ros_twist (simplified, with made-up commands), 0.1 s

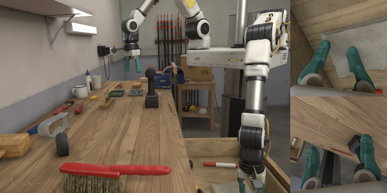R 453 -262 1113, 0 0 -100, 0 -100 0, 72. L 459 306 758, -2 6 -100, 28 -96 -6, 29. Camera 1056 519 1238, -63 -73 -25, -75 66 -5

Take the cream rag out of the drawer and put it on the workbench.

right_twist: {linear: {x: 0.000, y: 0.000, z: 0.000}, angular: {x: 0.00, y: 0.00, z: 0.00}}
right_gripper: {position: 0.072}
left_twist: {linear: {x: 0.000, y: 0.000, z: 0.000}, angular: {x: 0.00, y: 0.00, z: 0.00}}
left_gripper: {position: 0.029}
